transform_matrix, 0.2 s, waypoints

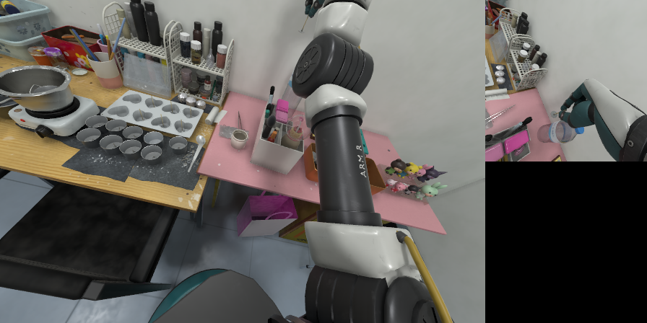R 585 -560 375, 6 -5 -100, 99 -13 7, 0, tips 15 37 125, 17 52 125, 6 43 70, -9 40 63, -21 39 57. Base. Head -38 36. Camera 230 -58 430, 39 -49 -78, -57 -79 21
matrix: 0.136 0.989 0.062 0.585 0.990 -0.133 -0.048 -0.560 -0.040 0.068 -0.997 0.375; gripper: 0.000; thumb: 0.015 0.037 0.125; index: 0.017 0.052 0.125; middle: 0.006 0.043 0.070; ring: -0.009 0.040 0.063; little: -0.021 0.039 0.057
base: 0.000 0.000 0.000
head: -0.661 0.628

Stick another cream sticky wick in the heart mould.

matrix: 0.101 0.993 0.062 0.622 0.994 -0.098 -0.046 -0.515 -0.039 0.066 -0.997 0.372; thumb: 0.015 0.040 0.124; index: 0.017 0.048 0.125; ring: -0.010 0.040 0.063
